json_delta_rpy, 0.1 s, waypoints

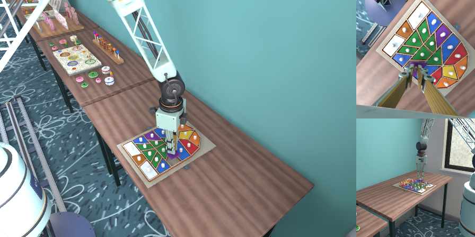R 674 -226 79, 1 1 -100, 83 56 1, 13. Base. Camera 278 -800 863, 45 60 -66, 80 -60 0

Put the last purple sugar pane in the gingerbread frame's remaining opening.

{"arm": {"position": {"x": -3.5, "y": -7.1, "z": -3.7}, "rotation": {"roll": -0.4, "pitch": 0.5, "yaw": 1.9}, "grip": 0.07}, "base": {"forward": 0.0, "left": 0.7, "turn_left": 0.0}}
